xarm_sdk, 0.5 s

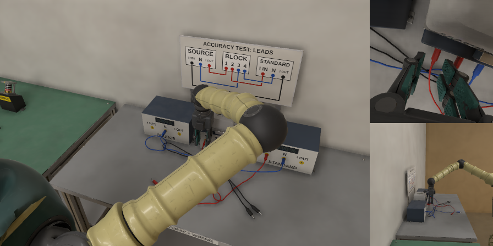R 796 -223 89, 0 0 -100, 10 -100 0, 34. Base. Camera -143 -604 975, 71 35 -61, 42 -91 -4
arm.set_servo_cartesian([796.4, -222.6, 89.0, -179.9, 0.0, 5.7])
arm.set_gripper_position(260)
base.move(0.0, 0.0, 0.0)

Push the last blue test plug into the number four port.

arm.set_servo_cartesian([732.2, -212.0, 113.3, -179.5, 0.3, 44.3])
